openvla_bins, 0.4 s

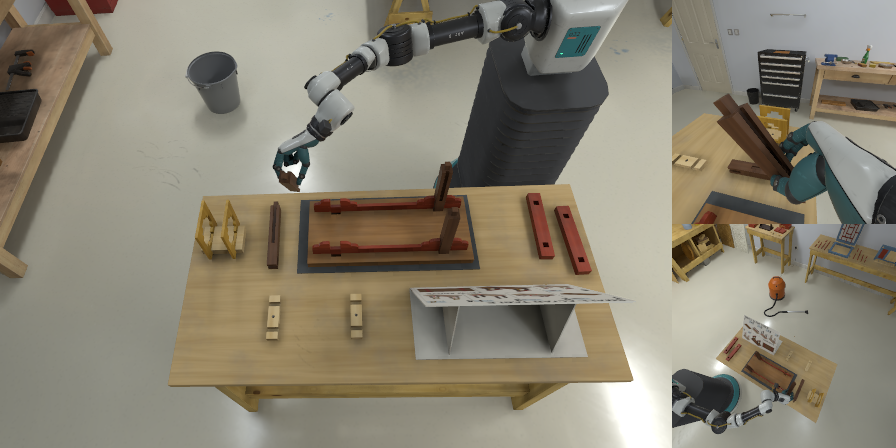R -121 -120 1216, -10 91 41, -99 -12 3, 22, tips 15 27 124, 24 64 126, 7 64 125, -10 41 58, -21 38 54. Base. Camera 1156, -6 -52 -85

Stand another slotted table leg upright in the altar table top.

171 164 84 75 128 117 19 128 128 128 128 128 128 128 128 128 128 128 128 128 128 128 128 128 128
